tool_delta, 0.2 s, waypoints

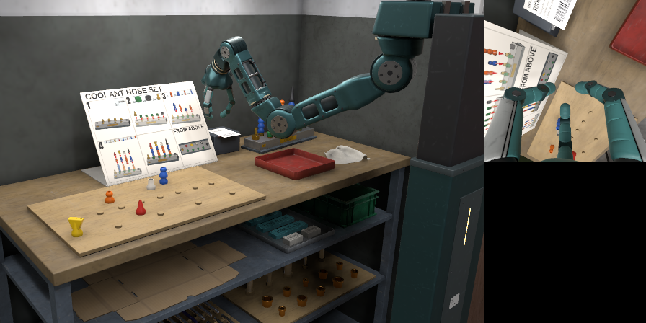R -86 356 1620, -10 98 16, 56 18 -80, 39, tips 0 -27 152, 24 14 153, -24 14 153. Base. Camera 548, 1 31 95, 100 -2 0

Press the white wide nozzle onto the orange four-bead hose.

R447523495500499499501t500500500i501500500m500500500 B500500500
